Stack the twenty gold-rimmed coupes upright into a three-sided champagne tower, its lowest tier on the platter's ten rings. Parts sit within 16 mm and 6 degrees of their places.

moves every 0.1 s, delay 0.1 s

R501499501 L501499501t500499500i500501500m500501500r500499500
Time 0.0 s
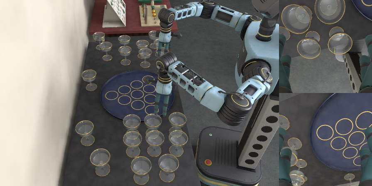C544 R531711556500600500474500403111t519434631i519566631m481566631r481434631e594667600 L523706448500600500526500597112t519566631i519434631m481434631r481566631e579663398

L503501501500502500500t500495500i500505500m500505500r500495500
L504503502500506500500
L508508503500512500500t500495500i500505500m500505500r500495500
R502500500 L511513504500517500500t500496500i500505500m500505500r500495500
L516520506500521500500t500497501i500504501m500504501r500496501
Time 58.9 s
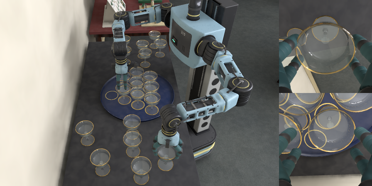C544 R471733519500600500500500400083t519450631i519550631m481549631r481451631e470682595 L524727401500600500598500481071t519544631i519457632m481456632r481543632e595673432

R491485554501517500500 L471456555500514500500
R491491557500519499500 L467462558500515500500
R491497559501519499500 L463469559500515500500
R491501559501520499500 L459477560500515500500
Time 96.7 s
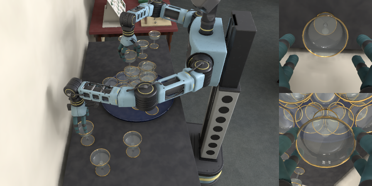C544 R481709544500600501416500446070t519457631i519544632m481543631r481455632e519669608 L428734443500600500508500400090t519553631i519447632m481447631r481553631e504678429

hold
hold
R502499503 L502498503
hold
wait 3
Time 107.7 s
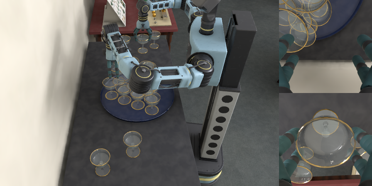C544 R501729623500600500400500500070t519458631i519544631m481544631r481457631e574677647 L463705508499600500504500400091t519554631i519446631m481447632r481553631e499666441

R505470451500510500500t500510500i500484499m500483499r500515499 L494513424499504500500
R505472449500510500500t500511500r500516499 L494516424499505500500
R505473449500510500500 L494518424499505500500
R505475448499511500500e469490491 L494520425499505500500
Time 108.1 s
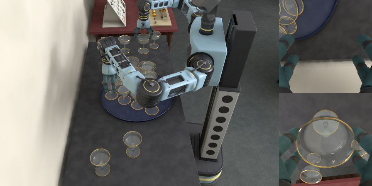C544 R502719607500600501401499512069t519458631i519544631m481543631r481457631e567676646 L460710482499600500499500400091t519554631i519446631m481447632r481553631e506670425

R505478447499511500500 L494522426499504500500
R505480446499511500500 L494523427499504500500
R506483445500510500500 L494524427500504500500
R506487444500510500500 L494524428500505500500
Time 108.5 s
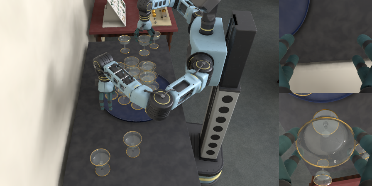C544 R503713593500600501402499522069t519458631i519544631m481543631r481457631e558673644 L459715462500600500494500400091t519554631i519446631m481447632r481553631e516674413

R506491444500510500500 L494523428499505500500
R506494444499510500500 L494522427499505500500
R506496446499511500500 L494522427499504500500
R506497451499510500500 L495522427499504500500e517502489
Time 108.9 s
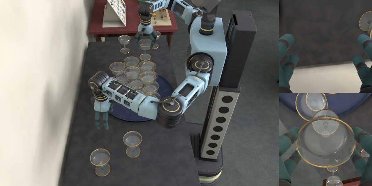C544 R505709573500600501406499534069t519458631i519544631m481543631r481457631e545671637 L456724437500600501488501401091t519554631i519446631m481447632r481553631e525676406

R505498458499510500500 L495522428499504501500
R504499467499508500500 L495521431499504501500
R504499476499506500500 L495519437499504501500
R503499485499504500500 L496516447499503500500
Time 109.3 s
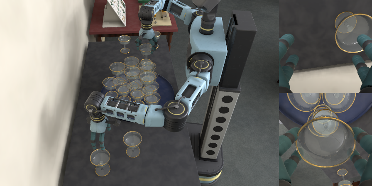C544 R506709560500600501410499543069t519458631i519544631m481543631r481457631e535669630 L454731415500600501484501401091t519554631i519446631m481447632r481553631e530677402

L497512459499503500500
L499507473
L500504486
hold
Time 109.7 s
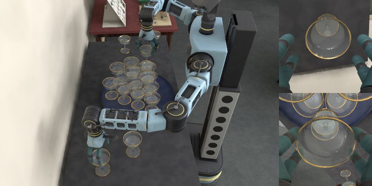C544 R506709557500600500411500546069t519458631i519544631m481543631r481457631e533669627 L453735402500600501481501402091t519554631i519446631m481447632r481553631e530678402

hold
hold
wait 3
R501500502 L501498503
R501500503
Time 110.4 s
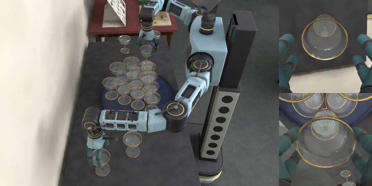C544 R506709557500600500411500545069t519458631i519544631m481543631r481457631e533669627 L453735401500600500481500402091t519554631i519446631m481447632r481553631e530678402

L501498503
hold
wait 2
R500501497 L500502501
R498504494 L500507500
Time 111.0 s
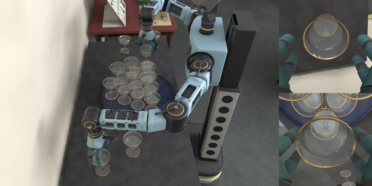C544 R506709558500600500411500545069t519458631i519544631m481543631r481457631e533669628 L453735402500600500481500402091t519554631i519446631m481447632r481553631e530678403

R496508490 L500513500
R494511488 L500517500
R495514489 L500518501
R497515492 L501517501
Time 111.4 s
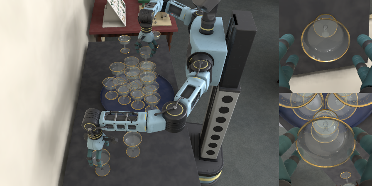C544 R505711555500600500411500546069t519458631i519544631m481543631r481457631e531670626 L452738402500600500481500402091t519554631i519446631m481447632r481553631e529679403

R499514495 L501514501
R500512498 L502512501
R501509500500500500500 L501509501
R501507501 L501506501
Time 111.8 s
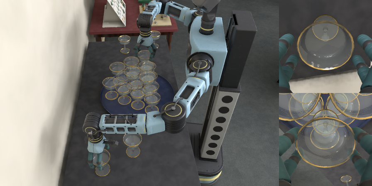C544 R504715553500600500411500545069t519458631i519544631m481543631r481457631e529671624 L452743402500600500481500402091t519554631i519446631m481447632r481553631e529680403

hold
hold
hold
hold
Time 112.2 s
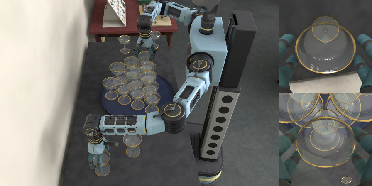C544 R504717553500600500411500546069t519458631i519544631m481543631r481457631e529672624 L452745402500600500481500402091t519554631i519446631m481447632r481553631e529681403

Rt500505500i500492500m500492500r500508500 Lt500488500i500511499m500510499r500489499
Rt501500500i500501500m500501500r500499500
Rt500498500i500502500m500502500r500498500 Li500511500m500510500r500490500
Rt500496500i500504500m500504500r500496500 Lt500497500i500505500
Rt499489500i500509500m500509500r500491500 Lt500494500i500511500m500510500r500490500
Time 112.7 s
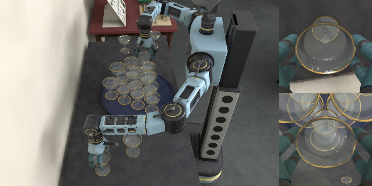C544 R504717553500600500411500545073t519457631i519546631m481545631r481455631e529672624 L452745402500600500481500402073t519544631i519454631m481455631r481545631e529681403

Ri500509500m500509500r500491500 L501499501t500489500i500517500m500516500r500483500
R501500500t500494500i500505500m500505500r500494500
hold
R501497500 L501496501
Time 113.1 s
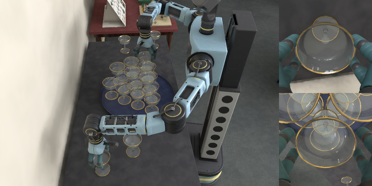C544 R504717553500600500411500545090t519447631i519553631m481553632r481447631e529672624 L452745402500600500481500402071t519543631i519456631m481457631r481543631e529681403

R501493501e500495499 L501490501
R501485501e501490499 L501480502e501493500
R502476502 L503467504
R503470509 L504457514
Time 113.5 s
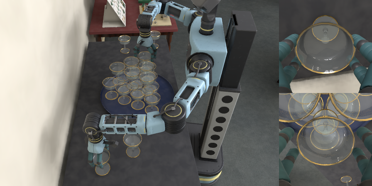C544 R504716553500600500411500545090t519447631i519553631m481553632r481447631e529671624 L452743402500600500481500402071t519543631i519456631m481457631r481543631e529681403

R505467522 L508451528500501500500
R508472538 L510450543500502500500
R510480551 L513452554500503500500
R512491559 L514455561500504500500
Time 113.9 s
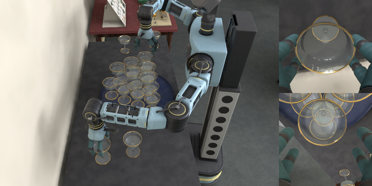C544 R504707557500600500411500546090t519447631i519553631m481553632r481447631e533668627 L454730408500600500480500402071t519543631i519456631m481457631r481543631e531677402

R512500563 L514459565500504500500
R513508563 L515461566500504500500
R513513563 L515463567500504500500
R513517563 L515463567500504500500e481488513
